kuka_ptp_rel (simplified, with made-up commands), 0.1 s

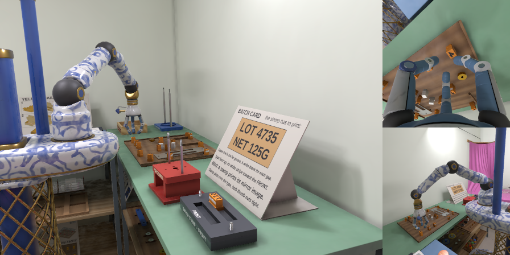R joints -57 56 3 72 -3 53 32, 362 487 76, -1 -2 -100, 88 47 -1, 35, tips 0 -25 146, 22 13 147, -22 13 147. Torso joints 577. Base. Camera 110 -1297 422, 31 93 -18, 95 -32 -3

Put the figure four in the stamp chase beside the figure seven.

PTP_REL {A1 -0.51, A2 1.08, A3 0.17, A4 -1.99, A5 -0.40, A6 0.86, A7 -0.72}
